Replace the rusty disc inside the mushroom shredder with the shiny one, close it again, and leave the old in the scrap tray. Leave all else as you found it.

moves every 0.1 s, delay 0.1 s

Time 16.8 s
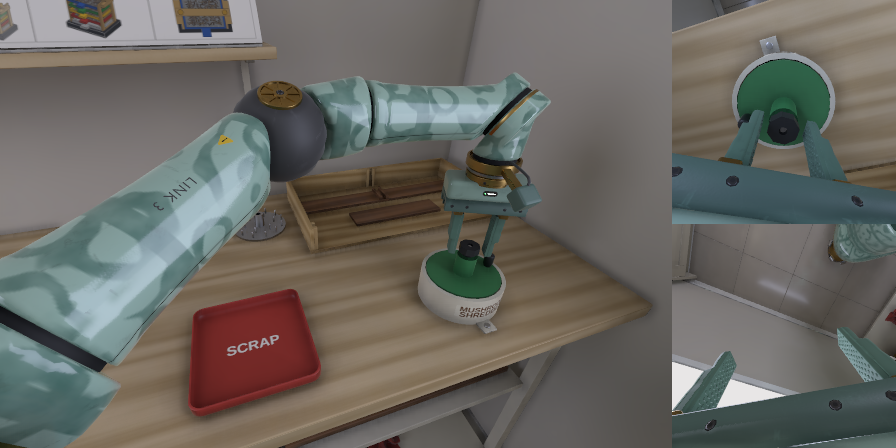C533 R629553160500600500420500560110e605515226 L552583352500600500403500525044e485526327 E537533

L500500500500501500500
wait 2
L500500499
L501501499500500500460
L501500499500500500460
L500499499500500500465
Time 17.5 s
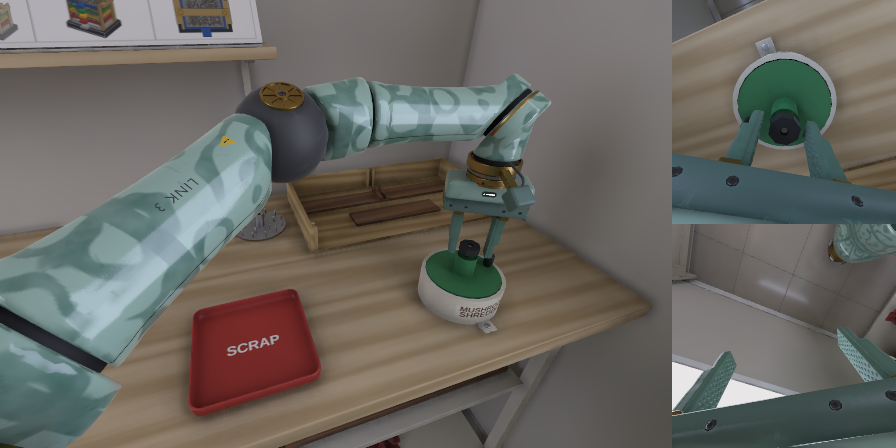C533 R629553160500600500420500560110e605515226 L553583353500600500404500526029e485526327 E537533

hold
L500499499500497500500
L500499499500478499500
L500499499500458499500
L501499499500449500500
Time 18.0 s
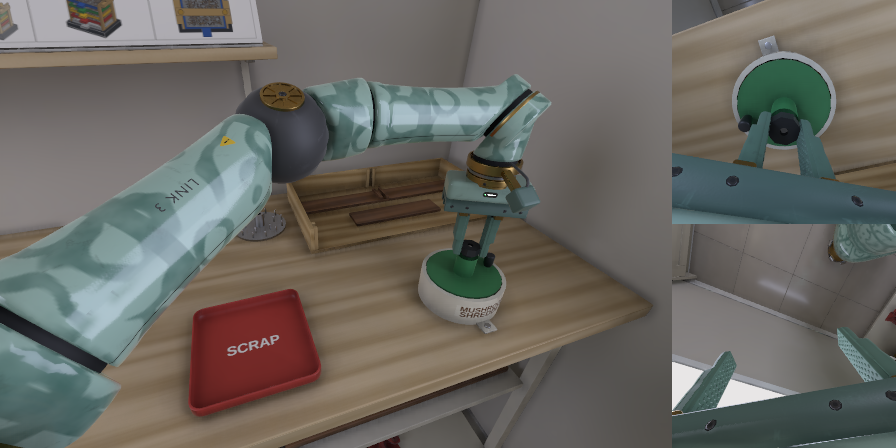C533 R629553160500600500420500560110e605515226 L553583352500600500400500503029e485526327 E537533

L501499499500449499500
L501499499500449499500
L500499499500448499500
L500498499500448499500
L500498499500448499500e499506503
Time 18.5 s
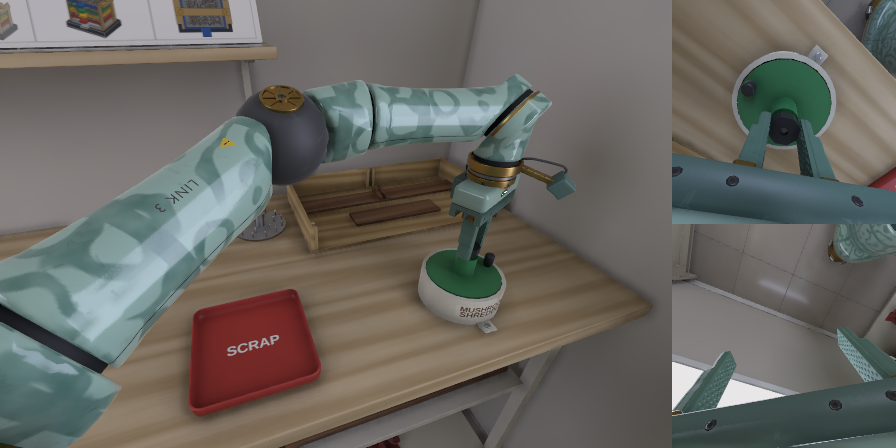C533 R629553160500600500420500560110e605515226 L552583352500600500442500419029e485527327 E537533

L500498499500448499500
L500498498500448499500
L500498498500448499500
L500498498500448499500
L500498498500448499500
